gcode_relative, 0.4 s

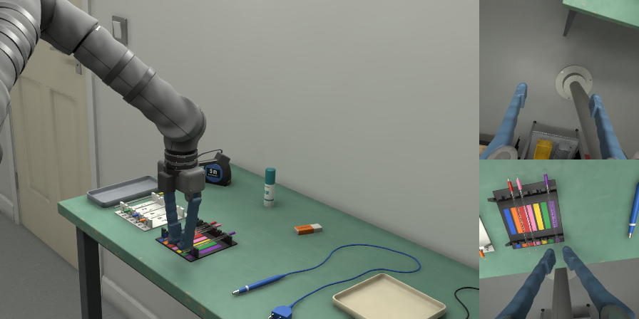R 474 -386 51, 0 0 -100, -52 -85 0, 16. L 412 94 236, 0 0 -100, -46 -89 0, 124. Camera -591 -813 645, 90 26 -34, 29 -96 3

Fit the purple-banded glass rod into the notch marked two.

T1 G91 G1 X-0.2 Y0.2 Z-14.1
